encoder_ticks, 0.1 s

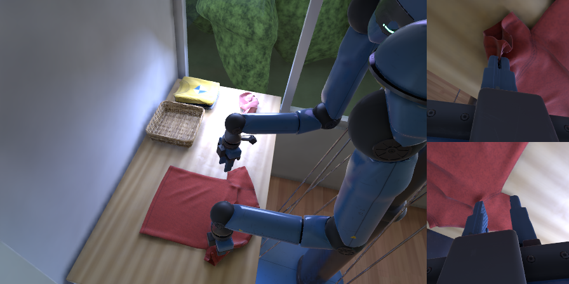R joints -23 -6 100 2 -87 -20, 389 -76 120, 8 7 -99, 68 -73 0, 33. L joints 1 -16 98 -4 -85 32, 312 236 63, -5 7 -100, 53 -84 -9, 2. Torso joints 842. Base. Camera 256 602 1036, 18 -64 -75, -95 -30 3
1786,1976,3181,2071,1055,1818,33,2059,1861,3167,1999,1086,2408,2,842,0,0,2048

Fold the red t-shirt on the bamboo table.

1786,1976,3180,2071,1055,1818,33,2088,1852,3173,2009,1096,2439,0,842,0,0,2048
